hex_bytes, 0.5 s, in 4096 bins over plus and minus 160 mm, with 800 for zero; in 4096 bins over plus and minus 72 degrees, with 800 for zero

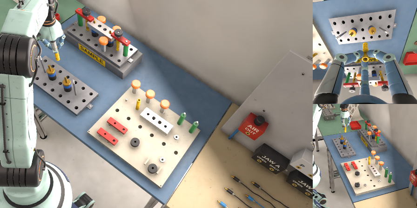R -282 924 766, 2 100 1, -32 -1 95, 11, tips 0 -12 146, 12 8 146, -13 7 147. Base. Camera 1149, 14 86 50, 99 -16 0

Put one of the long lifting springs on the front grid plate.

B55A7A8467FF7F9760FFF800800800800800800800800800800800800
